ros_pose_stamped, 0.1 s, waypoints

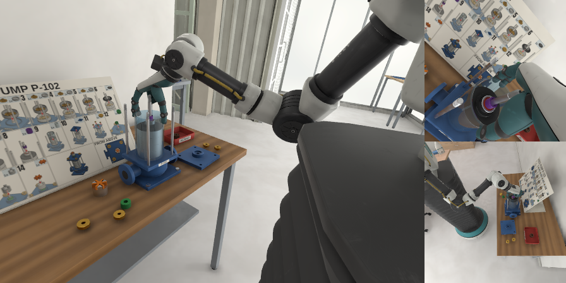R 512 -396 199, 1 -1 -100, 98 -19 1, 82, tips 15 -1 125, 24 96 126, 6 95 126, -10 43 56, -22 41 51. Base. Camera 211 210 435, 16 -90 -42, -97 -22 10
pose: {position: {x: 0.5121, y: -0.3958, z: 0.1992}, orientation: {x: 0.771, y: 0.637, z: -0.001, w: 0.007}}
gripper: {position: 0.0820}
thumb: {thumb_x: 0.0149, thumb_y: -0.0013, thumb_z: 0.1250}
index: {index_x: 0.0243, index_y: 0.0960, index_z: 0.1260}
middle: {middle_x: 0.0064, middle_y: 0.0955, middle_z: 0.1256}
ring: {ring_x: -0.0100, ring_y: 0.0430, ring_z: 0.0556}
little: {little_x: -0.0217, little_y: 0.0414, little_z: 0.0505}
base: {forward: 0.0000, left: 0.0000, turn_left: 0.000}

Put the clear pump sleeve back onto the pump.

pose: {position: {x: 0.5121, y: -0.3956, z: 0.1985}, orientation: {x: 0.772, y: 0.635, z: -0.001, w: 0.007}}
gripper: {position: 0.0885}
thumb: {thumb_x: 0.0149, thumb_y: -0.0053, thumb_z: 0.1250}
index: {index_x: 0.0243, index_y: 0.1000, index_z: 0.1260}
middle: {middle_x: 0.0064, middle_y: 0.0995, middle_z: 0.1256}
ring: {ring_x: -0.0101, ring_y: 0.0432, ring_z: 0.0552}
little: {little_x: -0.0213, little_y: 0.0415, little_z: 0.0506}
base: {forward: 0.0000, left: -0.0002, turn_left: 0.000}
